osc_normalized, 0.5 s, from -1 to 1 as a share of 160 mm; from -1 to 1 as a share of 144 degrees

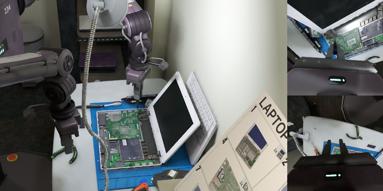R 366 -161 150, 0 0 -100, -64 77 0, 26. L 504 180 118, 0 0 -100, -19 -98 0, 11. Base. Camera 718 -893 916, -14 79 -59, 98 21 4

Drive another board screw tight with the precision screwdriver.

[-0.002, 0.000, 0.001, 0.000, 0.000, 0.000, 0.52, -0.005, -0.001, -0.027, 0.001, 0.000, -0.257, 1.00, 0.000, 0.000, 0.000]
